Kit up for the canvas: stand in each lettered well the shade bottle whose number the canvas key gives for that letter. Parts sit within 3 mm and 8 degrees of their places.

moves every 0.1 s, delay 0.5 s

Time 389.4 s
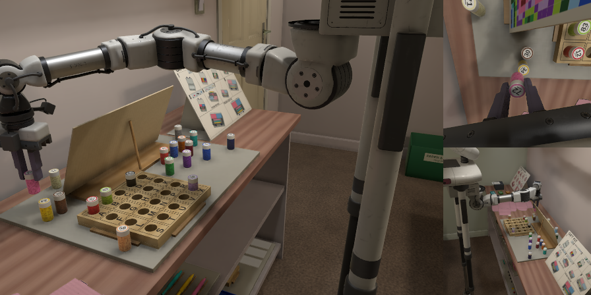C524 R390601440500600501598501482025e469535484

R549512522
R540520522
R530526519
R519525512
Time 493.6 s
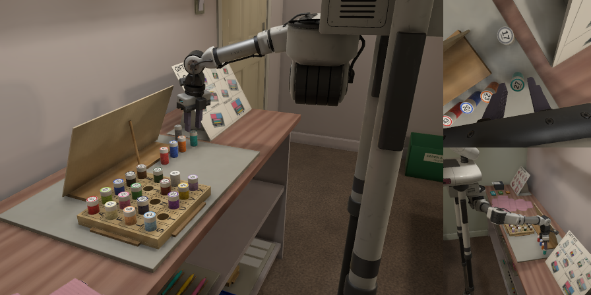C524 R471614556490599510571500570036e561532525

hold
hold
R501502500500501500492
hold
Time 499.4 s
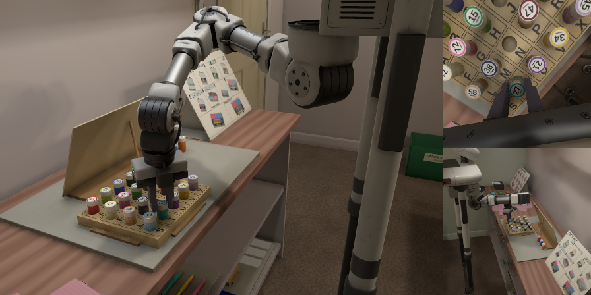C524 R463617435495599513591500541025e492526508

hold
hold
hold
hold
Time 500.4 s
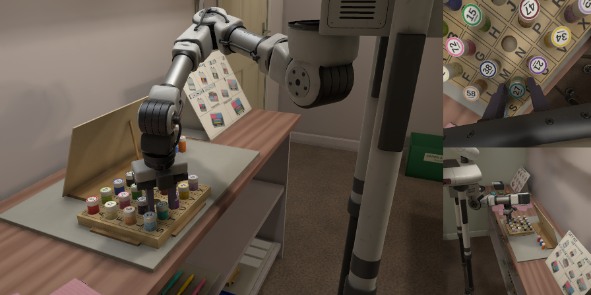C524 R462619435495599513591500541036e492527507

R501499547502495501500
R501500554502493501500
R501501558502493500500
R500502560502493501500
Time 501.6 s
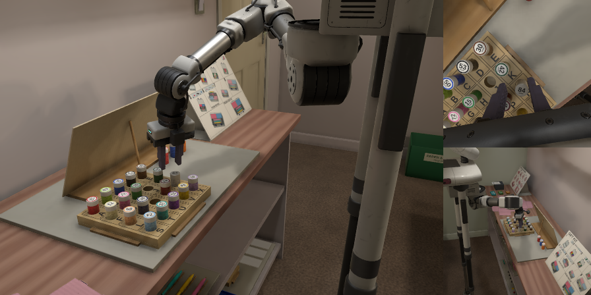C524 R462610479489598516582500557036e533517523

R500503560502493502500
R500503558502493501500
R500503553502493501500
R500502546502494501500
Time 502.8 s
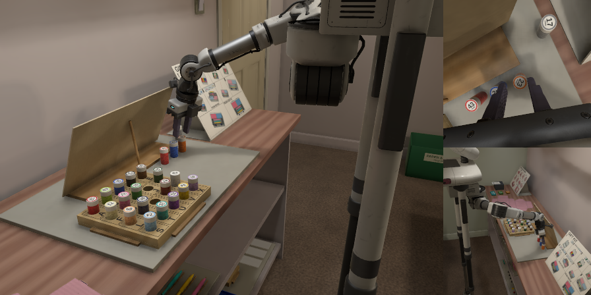C524 R462613542479596517564500576036e558523524

R500516499e499513503
R499515500500500501484e500511502
R500511500e500507501
R500506500e499504501
hold
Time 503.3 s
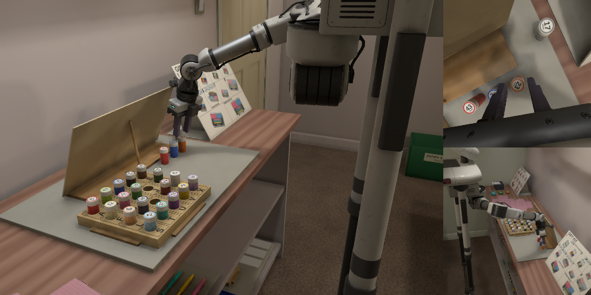C524 R463614544479596517564500577036e558524524

R500502500
hold
R500502500500500499493
hold
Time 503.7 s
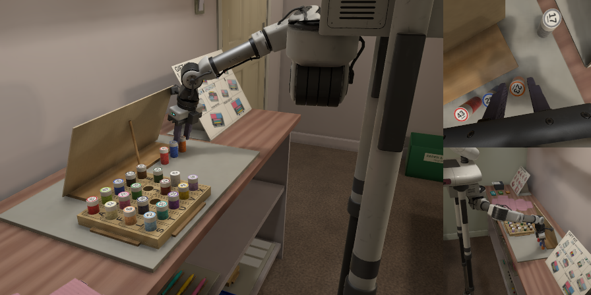C524 R462620544478596517564500577028e558528525

hold
R500502500500500500500
hold
hold
R500492500
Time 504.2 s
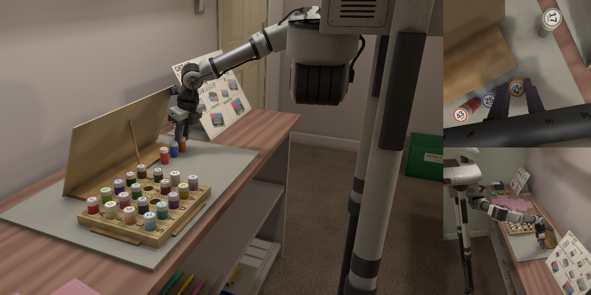C524 R462620544478596518564500577025e558528525

R500481500
R500470499
R500466496500501500500
R498468488500503500500
R495473479500506500500
R492481464500510500500e493490498
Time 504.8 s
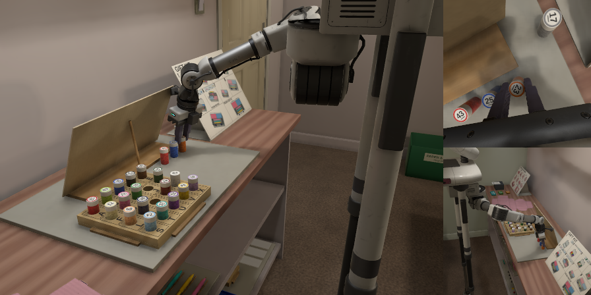C524 R462619543479596518564500577025e558528525

R490488453500513500500e488499501
R489494445500515500500e480499502
R488497442500515500500e472498502
R488499441500516500500e467507504
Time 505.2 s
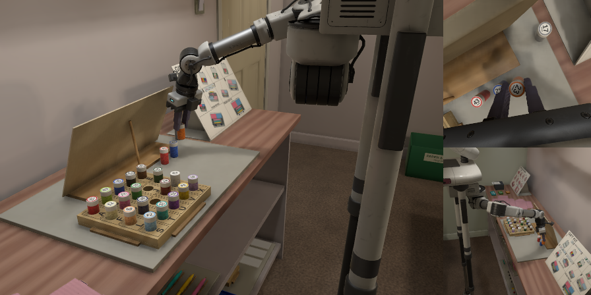C524 R462606541479596518565500576025e559520523

R488501441500516500500e463511504
R488500441500516501500
R488498441500516501500
R489496442500516500500
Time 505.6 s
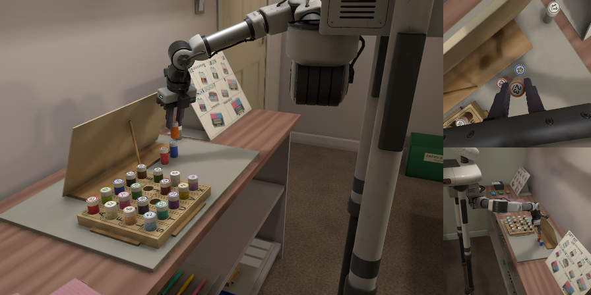C524 R459601524482596521577500564025e555517523

R489497444499515500500
R491501451499513500500
R492507460500511500500
R494521471500508500500
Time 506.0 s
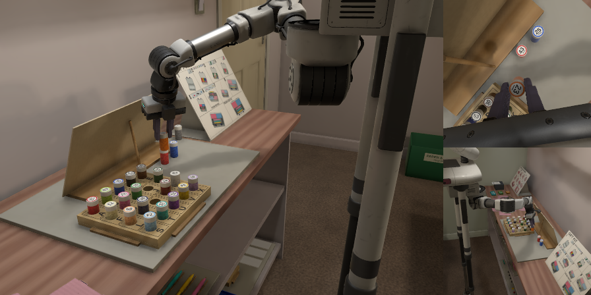C524 R454601500487596525589500545025e539519524

R496532481500505500500
R498531491
R500521497
R500510499
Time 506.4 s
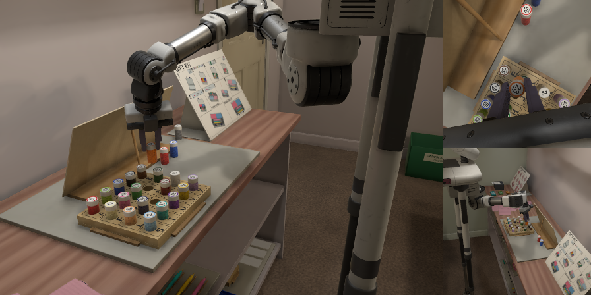C524 R450599480492596527596500528025e519518519

R500504500
hold
hold
hold
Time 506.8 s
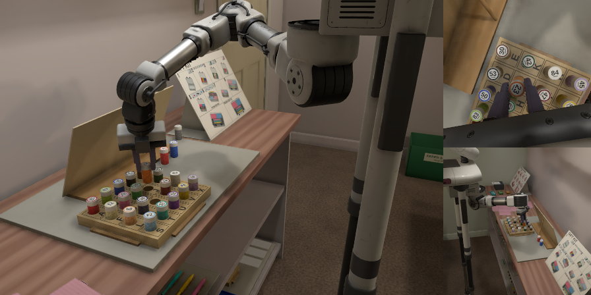C524 R448610469496596528598499518025e507524516

hold
R500501499
R501503499
R501505500
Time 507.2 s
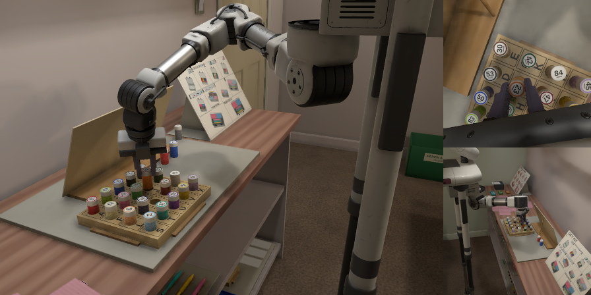C524 R448613469495596527598500518025e507525516

R500506500
R500507500
R500506500
R500506500
R500506500
R500506500
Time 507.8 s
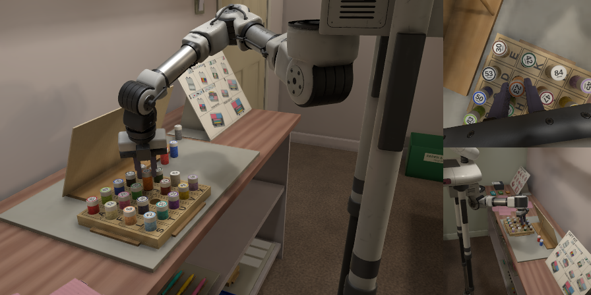C524 R448613468495596527598500518025e507526516

R500504500
R500503500500501500511
hold
hold
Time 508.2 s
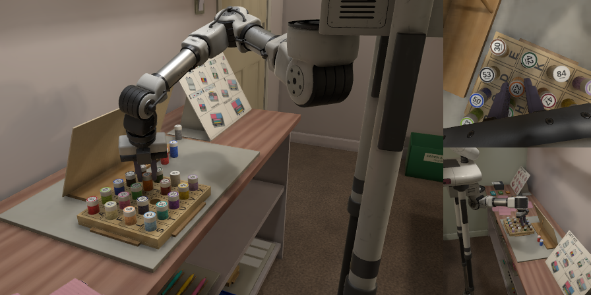C524 R448616468495596528598500518025e506527516

hold
hold
hold
hold
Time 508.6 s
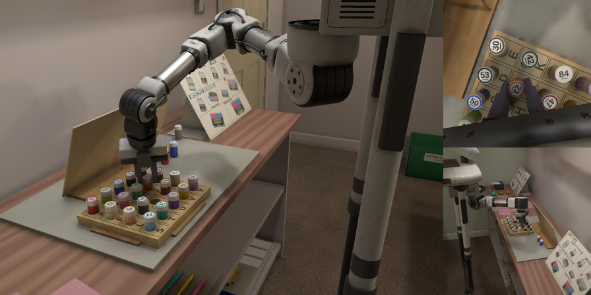C524 R448618468495596528598500518025e505528516

hold
R500493500
R500486501
R502478504
R504474509499502500500
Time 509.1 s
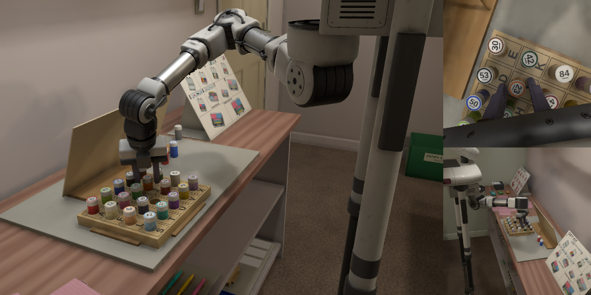C524 R448618468495596528598500517036e505529516

R507469518499505500500
R510466525498507500500
R513464532498508500500e540484509
R515463538498509500500
R516464543498510500500e547496510
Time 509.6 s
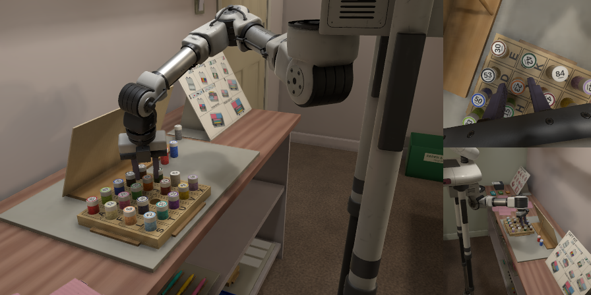C524 R449613469495596527598500517036e507525517

R516465545498511500500e545503509
R516467547498511499500e543503507
R515468549497512499500
R515470550497512500500
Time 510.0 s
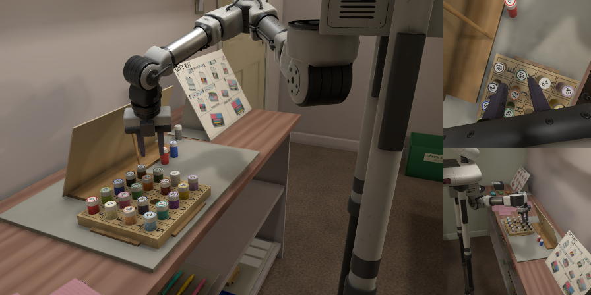C524 R452600478497597525600500509036e520518520

R514472551498512500500
R512476553498513500500
R510478555498513500500
R508481556498513501500
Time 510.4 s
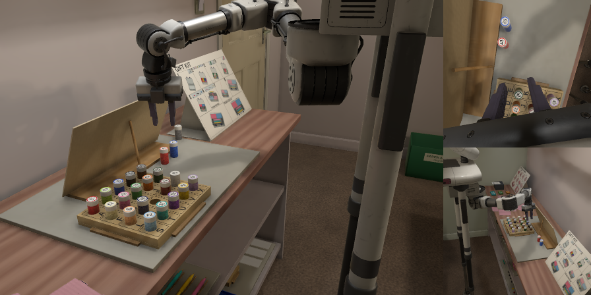C524 R459585496501597522600500494036e539517523

R506484557498513501500
R503489557498513501500
R499495556498513501500
R494501553498512501500
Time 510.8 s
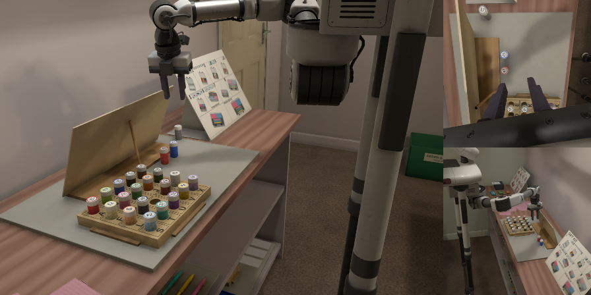C524 R464575514504598519598500480036e551515522

R491507548498511501500
R488521541499510501500
R486534534500509501500
R486548526500506501500
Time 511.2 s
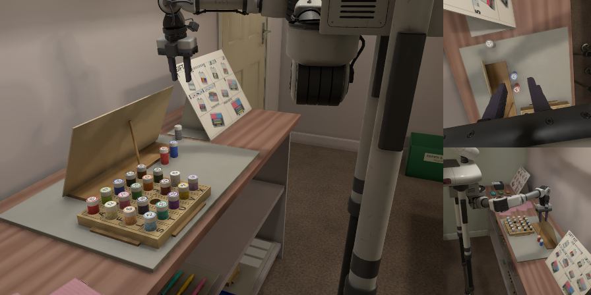C524 R467567537506599514592500462036e553515522

R488555519500504501500
R490560513500503501500
R492560509500503501500
R494558505
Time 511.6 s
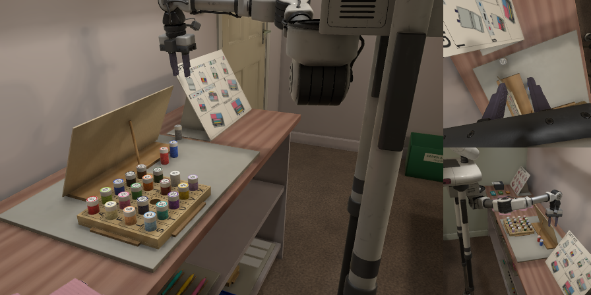C524 R464570560506599508584499445036e545519524

R496553504
R497539502
R498523501
R499510500501501500500
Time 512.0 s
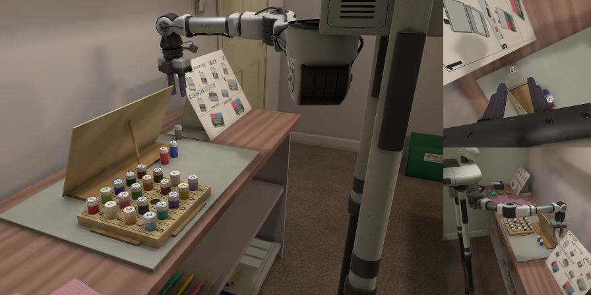C524 R459590569506600507579500439036e538531526

R500503500
hold
hold
hold
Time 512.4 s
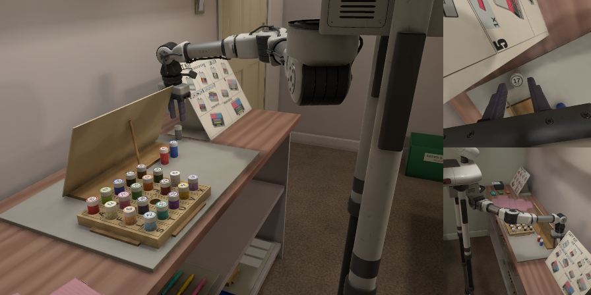C524 R458610571505600506578500438036e535542527

hold
R500505500
R500511500
R501515500
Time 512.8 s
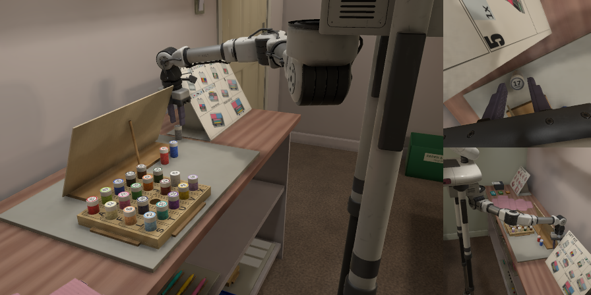C524 R457614571505600507578500437036e534543527

R501515500499500500484
R500511501
R499506500
R500502500
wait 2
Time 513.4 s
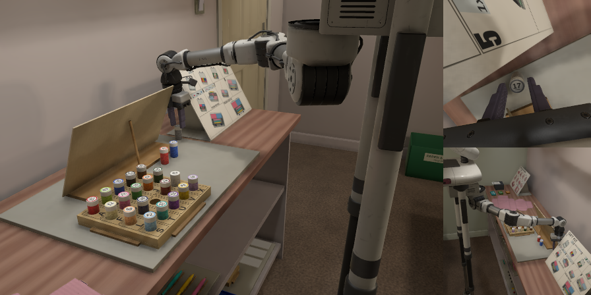C524 R457617571505600507578500437036e534545527

R500500500500500500492
hold
hold
R500490500
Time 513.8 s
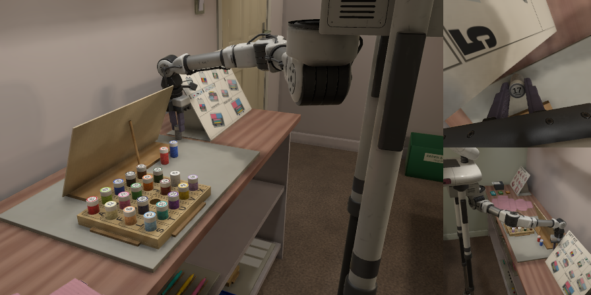C524 R457620571505600506578500437025e533546527

R500479500
R500465500
R500457500
R500448500
R501443499
R503440497
R504441495
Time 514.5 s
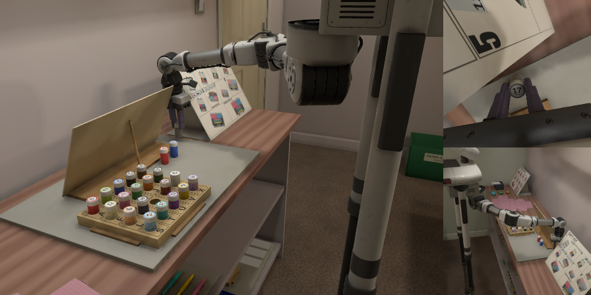C524 R457618571505600506578500437025e534544527

R506443491
R508447488
R511453483
R512460478
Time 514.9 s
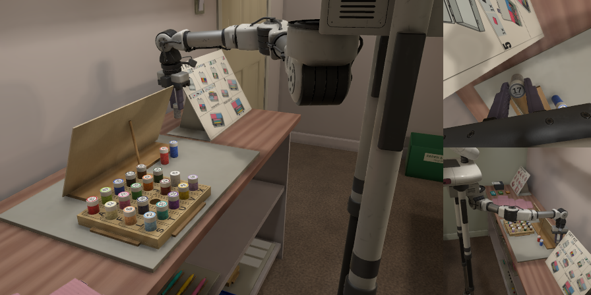C524 R458597571505600507578500437025e535534526

R514471471
R514482464e524490497
R513492456
R511499451
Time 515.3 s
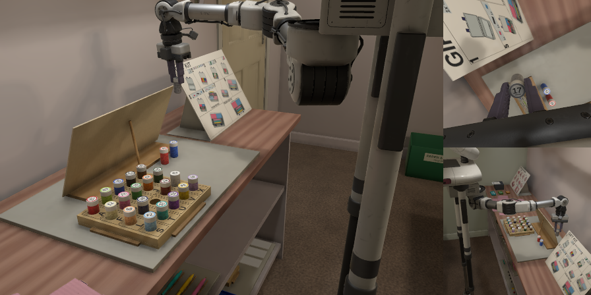C524 R460574567505600507578500437025e538522524

R508504446
R505508442
R502512441
R500516441
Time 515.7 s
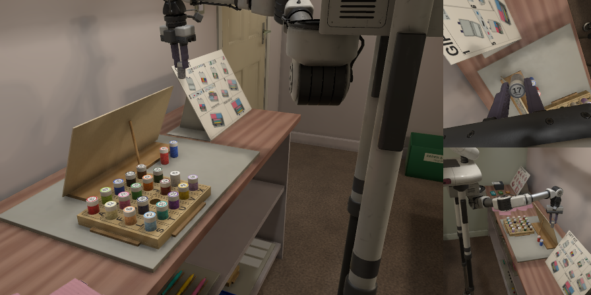C524 R465561556505600507578500438025e547515522

R497518442499500501500
R494519442
R493521443
R492523444
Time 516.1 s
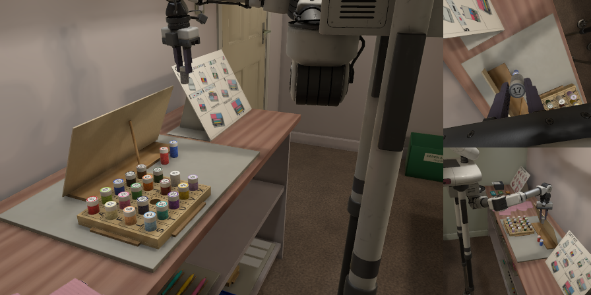C524 R469561535506600507578500438025e555512521

R491525445e472516507
R490527446e466520507
R489529447e462516504
R488530449
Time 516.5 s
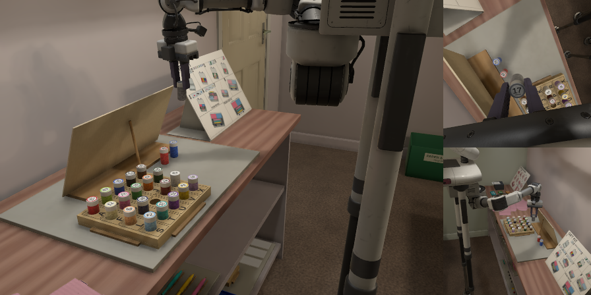C524 R469568511505600507578500438025e555512521

R488530451
R489532453
R489533456500500501500
R490532461
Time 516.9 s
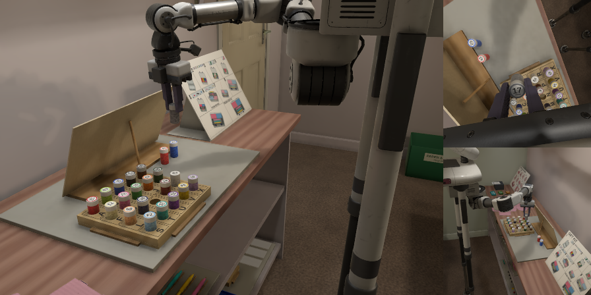C524 R465578489505600507578500437025e544517523

R491531467
R493530474
R495527482
R496524488
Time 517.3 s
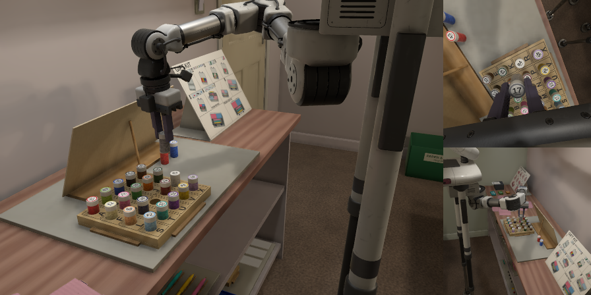C524 R461589471506600507578500437025e527520522

R498520494
R499515498
R500508500
hold
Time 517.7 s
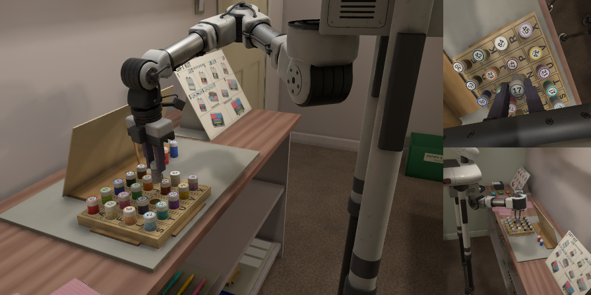C524 R457604455505600507578500437025e511526518

hold
hold
R500500500
hold
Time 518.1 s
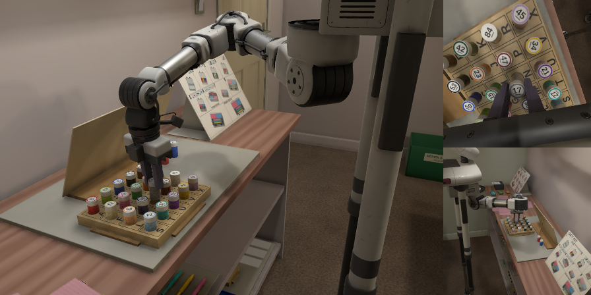C524 R456613452505600507578500437025e506530517

R500502500
R500505499
R500506499
R500506500
R500506500
R500506500
R500506500
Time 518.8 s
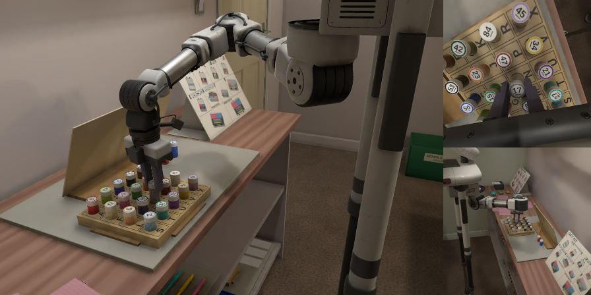C524 R456613452505600507578500437025e506531517

R500506500
R500505500
R500503500500500500511
hold
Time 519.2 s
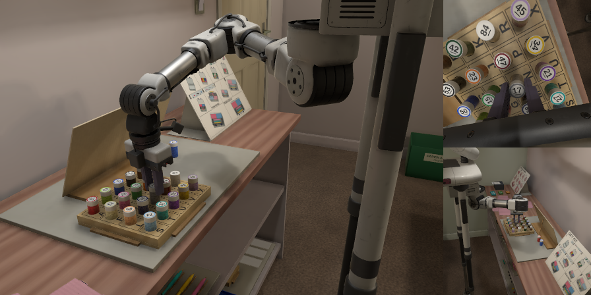C524 R456616451505600507578500437025e505532517

hold
hold
hold
hold
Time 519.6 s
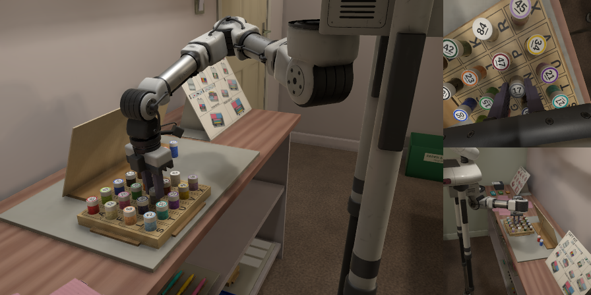C524 R456618451505600507578500437025e505533517

R500493500
R500485500
R503471499498500501500
R506461499497500502500
R510457499496500503500
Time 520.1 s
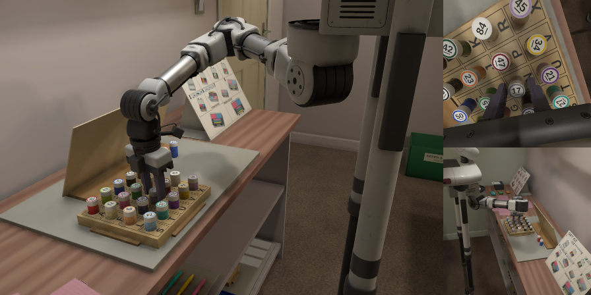C524 R456619451505600507578500437036e505534517

R513461498496500503500e526487508
R512471498497500502500
R509482498498500501500
R504492499
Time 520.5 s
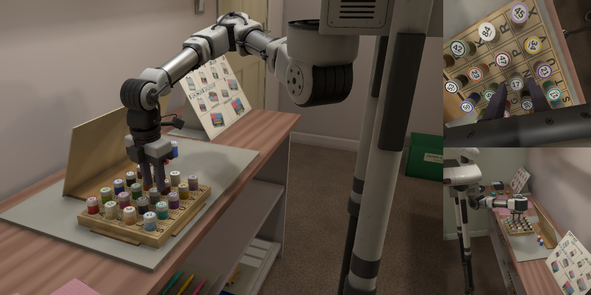C524 R456613451504600506578500437036e507530517

hold
R500500500
hold
hold
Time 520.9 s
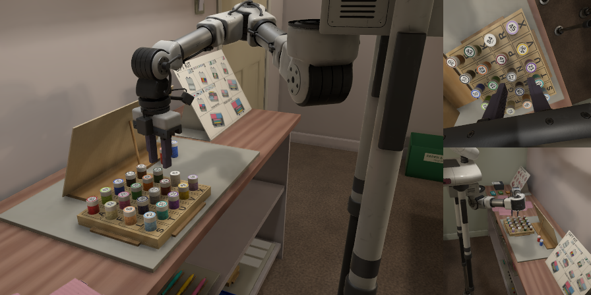C524 R462596451500600500578500437036e516524520

hold
hold
hold
hold
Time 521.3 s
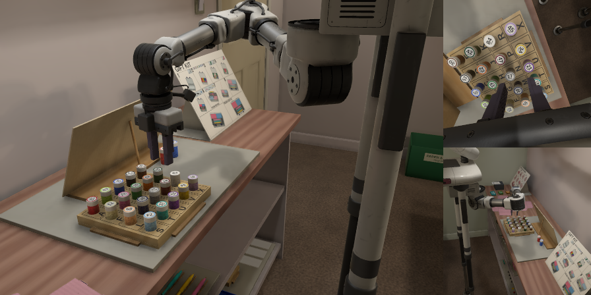C524 R462595450500600500578500437036e518523520

hold
hold
hold
hold
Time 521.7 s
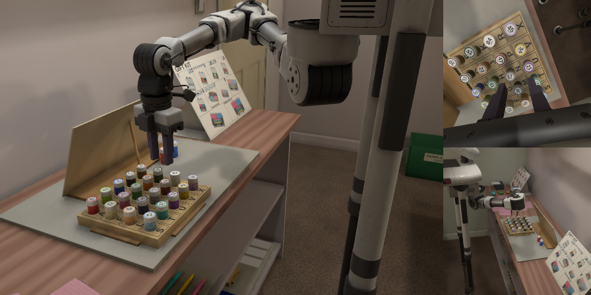C524 R462595450500600500578500437036e518523520

hold
hold
hold
hold
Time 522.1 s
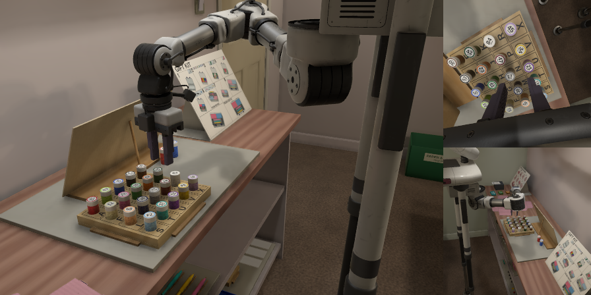C524 R462595450500600500578500437036e518523520

done
